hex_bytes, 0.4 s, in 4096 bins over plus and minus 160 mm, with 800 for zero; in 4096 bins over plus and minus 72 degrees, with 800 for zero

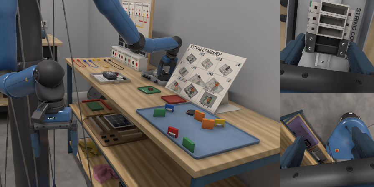R -210 418 675, 8 99 -8, -99 8 -11, 94. L 190 415 1682, -18 94 30, 86 0 52, 85. Base. Camera 472, 2 32 95, 100 -8 0

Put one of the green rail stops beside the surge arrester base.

8008008008008008000007F1802808800800800057800800800
